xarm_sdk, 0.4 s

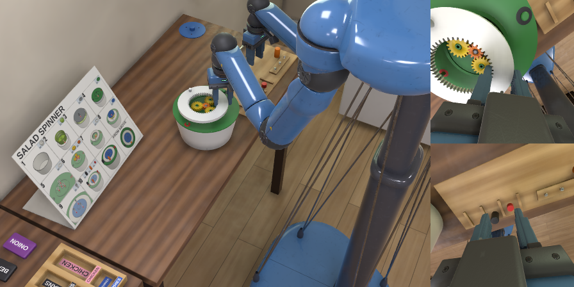R 472 -299 136, 0 0 -100, -20 -98 0, 42. L 455 -24 164, 0 0 -100, -80 -60 0, 35. Base. Camera -179 1187 1458, 32 -59 -74, -88 -48 0
right.set_servo_cartesian([471.7, -298.9, 135.8, 179.8, 0.0, -11.8])
right.set_gripper_position(377)
left.set_servo_cartesian([454.7, -24.1, 163.9, -179.7, 0.1, -53.3])
left.set_gripper_position(316)
base.move(0.0, 0.0, 0.0)

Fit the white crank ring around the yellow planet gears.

right.set_servo_cartesian([471.6, -298.7, 135.9, 179.8, 0.0, -11.8])
left.set_servo_cartesian([453.3, -42.6, 151.1, -179.9, -0.3, -59.8])
left.set_gripper_position(227)
base.move(0.1, 0.0, 0.0)
